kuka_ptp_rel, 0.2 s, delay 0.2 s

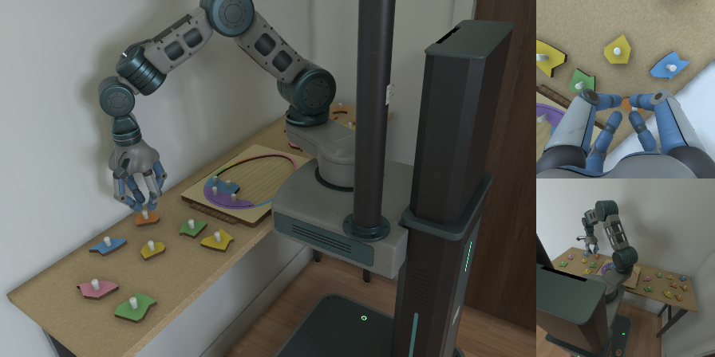R joints 24 -81 33 92 0 56 64, 442 292 884, 0 -1 -100, 99 -11 0, 24, tips 0 -22 157, 21 0 157, 0 21 157, -21 0 157. Torso joints 567. Base. Camera -339 800 1454, 53 -67 -52, -81 -58 -8

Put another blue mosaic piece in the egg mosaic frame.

PTP_REL {A1 -6.04, A2 5.88, A3 5.03, A4 -6.43, A5 -0.37, A6 1.54, A7 8.28}
GRIP(24.3)
